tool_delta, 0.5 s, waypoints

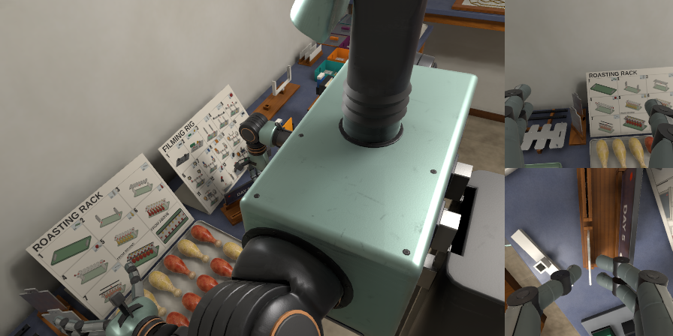R -65 880 834, 0 100 1, -54 0 84, 16, tips 0 -17 145, 12 16 146, -12 16 146. L -362 617 320, -80 18 57, 59 11 80, 126, tips 0 75 145, 12 -74 147, -12 -74 147. Base. Camera 1000, -8 69 72, 99 11 0

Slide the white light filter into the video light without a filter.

R499501527500501501486t500507500i500492500m500492500 L500500501500500500500 B500500500
